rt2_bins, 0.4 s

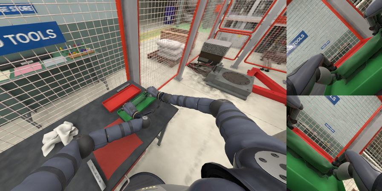R 699 -193 898, 57 34 -74, 58 47 66, 0, tips 15 38 124, 22 52 126, 3 45 125, -13 47 122, -27 49 109. L 589 -18 902, 57 35 -75, -70 -27 -66, 0, tips 16 -37 125, 22 -52 126, 2 -50 126, -12 -47 122, -28 -49 109. Base. Head -15 45. Camera 130 -22 1479, 68 -18 -71, -26 -97 0

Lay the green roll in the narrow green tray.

0 122 125 123 110 157 128 255 128 128 128 128 128 128 128 128 128 128 128 128 128 128 128 123 125 123 109 156 127 255 128 128 128 128 128 128 128 128 128 128 128 128 128 128 128 128 128 128 128 128
